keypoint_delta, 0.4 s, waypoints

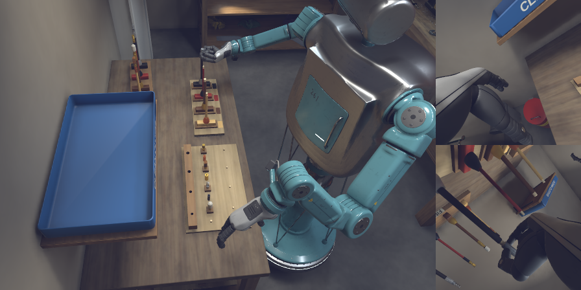R -45 891 1260, -97 -4 25, -25 -3 -97, 1, tips 17 35 107, 19 57 107, 6 45 63. L 93 812 380, 0 100 0, 91 0 43, 96, tips 15 12 123, 21 -106 124, 4 -106 125. Base. Camera 1104, 3 77 63, 100 -4 0

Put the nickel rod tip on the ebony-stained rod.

R502501515491500463498501471t502507497i501494497m500500500 L500500500 B500500500
